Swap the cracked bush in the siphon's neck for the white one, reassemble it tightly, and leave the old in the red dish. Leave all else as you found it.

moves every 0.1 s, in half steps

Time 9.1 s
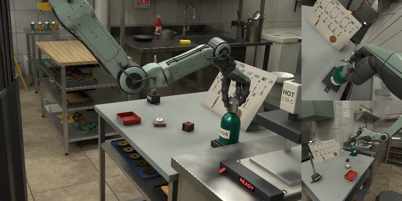C518 R585615600500600500581500559036t524529648i531584650m507585649r487548574e484581552

R500498500500448500500r500501497
R500498500500444500500
R497498501500444500500t497545481m501476491r500501497
R497498501500442500500
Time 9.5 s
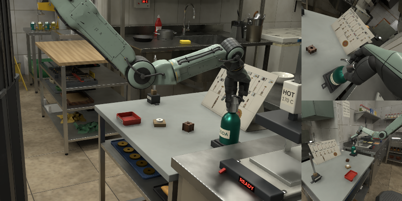C518 R586615599500600499550500586036t524529648i531584649m507585650r487550570e491575550

R497498501502444501500t497545481r500501497
R500500500502454501500
R500500500500466500500t502544482i497478493m499476490r500501498
R500500500500482500500t502542484i497480494m499477491r500501499
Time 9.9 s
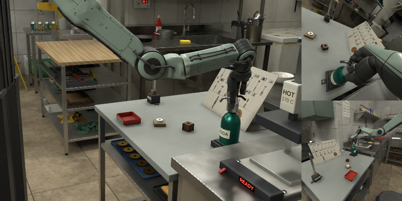C518 R585615600500600500521500598036t519528648i532582649m508585650r487551568e500567550

Rt502541485m499478492
Rt502540486i496481495
Rt502539486
Rt501530491i498486496m500484494
Rt501511498i500495499m500494499
Rt501500500i501500500m501500500
Ri500501500m500501500
R500500500t500500499i500501500m500501500
